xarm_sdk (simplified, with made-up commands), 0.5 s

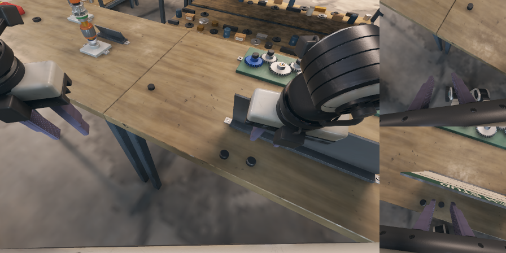R 364 -176 951, 32 -11 -94, -32 -95 0, 40. L 369 249 983, 18 3 -98, 17 -98 0, 48. Base. Camera 143 -1 1301, 59 -1 -81, -1 -100 0
right.set_servo_cartesian([364.2, -176.0, 951.0, 179.9, -20.0, -18.9])
right.set_gripper_position(269)
left.set_servo_cartesian([369.0, 249.4, 982.6, -179.9, -10.3, 10.0])
left.set_gripper_position(321)
base.move(0.0, 0.0, 0.0)

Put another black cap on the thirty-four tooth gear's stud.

right.set_servo_cartesian([363.5, -176.1, 856.6, 180.3, -19.9, -19.0])
left.set_servo_cartesian([369.0, 249.6, 982.6, -179.9, -10.3, 10.0])
